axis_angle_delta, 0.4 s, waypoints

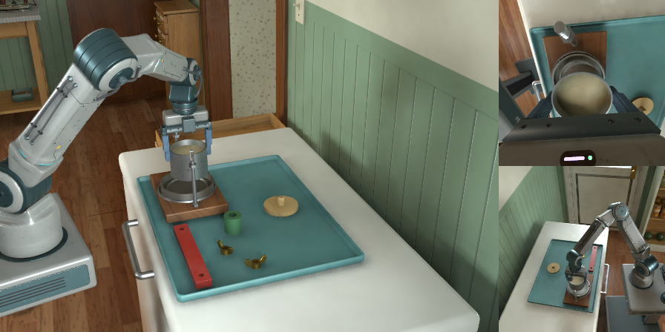R 493 58 141, 0 0 -100, 98 -18 0, 100. Camera -45 -1282 826, 42 79 -45, 88 -48 -2

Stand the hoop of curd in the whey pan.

position: -1.0 0.0 -1.8; rotation: -0.47 0.27 0.84 0.5; gripper: 9.0
